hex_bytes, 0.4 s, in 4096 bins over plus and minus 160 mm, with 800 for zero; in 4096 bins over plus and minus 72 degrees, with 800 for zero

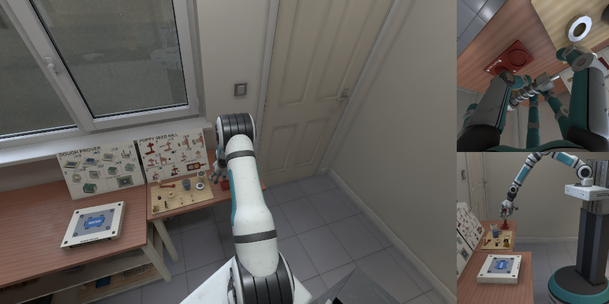R -39 864 772, -6 93 37, -28 -37 88, 23, tips 0 -18 146, 69 -22 147, 11 17 152, -10 17 152, -110 -35 131. Base. Camera 1731, 0 67 74, 100 0 0

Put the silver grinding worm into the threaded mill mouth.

7797FE80F7F97EC806F32800800800800800800800800800800800800800800800800800800
